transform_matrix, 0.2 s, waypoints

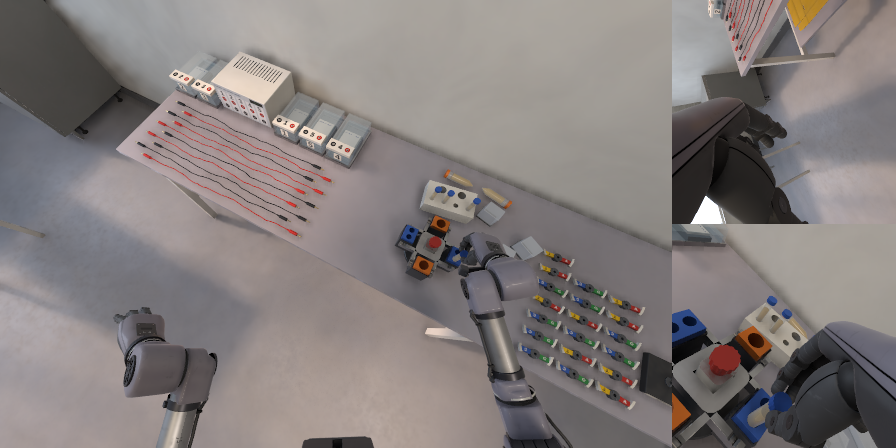R 398 -378 181, 1 1 -100, 97 -25 1, 14, tips 15 31 124, 22 61 125, 5 61 125, -12 43 56, -28 40 51. L 189 449 262, -34 69 -63, -94 -21 27, 96, tips 15 12 123, 26 -105 124, 5 -106 125, -16 -106 122, -40 -102 103. Base. Camera 216 -2 916, 36 -1 -93, -3 -100 0
right matrix: 0.255 0.967 0.010 0.398 0.967 -0.255 0.005 -0.378 0.007 0.008 -1.000 0.181; gripper: 0.014; thumb: 0.015 0.031 0.124; index: 0.022 0.061 0.125; middle: 0.005 0.061 0.125; ring: -0.012 0.043 0.056; little: -0.028 0.040 0.051
left matrix: -0.055 -0.938 -0.342 0.189 -0.689 -0.213 0.693 0.449 -0.723 0.274 -0.634 0.262; gripper: 0.096; thumb: 0.015 0.012 0.123; index: 0.026 -0.105 0.124; middle: 0.005 -0.106 0.125; ring: -0.016 -0.106 0.122; little: -0.040 -0.102 0.103
base: 0.000 0.000 0.000

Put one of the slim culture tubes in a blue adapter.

right matrix: 0.255 0.967 0.020 0.398 0.967 -0.255 0.022 -0.378 0.027 0.014 -1.000 0.157; gripper: 0.000; thumb: 0.016 0.045 0.120; index: 0.021 0.054 0.123; middle: 0.005 0.054 0.122; ring: -0.012 0.042 0.056; little: -0.027 0.040 0.051
left matrix: -0.053 -0.938 -0.342 0.189 -0.692 -0.212 0.690 0.449 -0.720 0.273 -0.638 0.262
